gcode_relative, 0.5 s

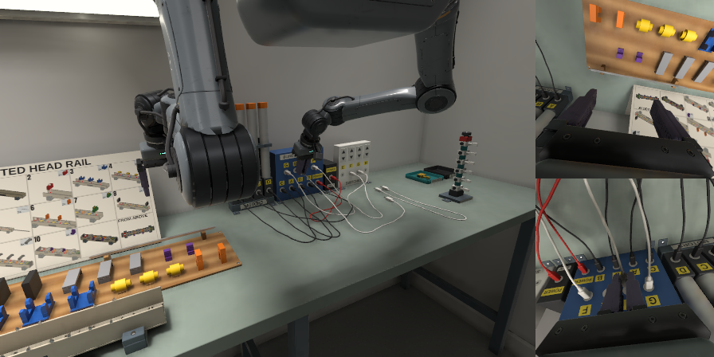R 450 -201 131, 43 0 -90, 0 100 0, 12. L 314 290 203, 25 0 -97, 0 100 0, 94. Base. Camera -411 326 428, 87 -39 -31, -42 -91 -5

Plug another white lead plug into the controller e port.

T1 G91 G1 X13.0 Y-0.2 Z2.0 A0.0 B0.0 C0.0 S0.0
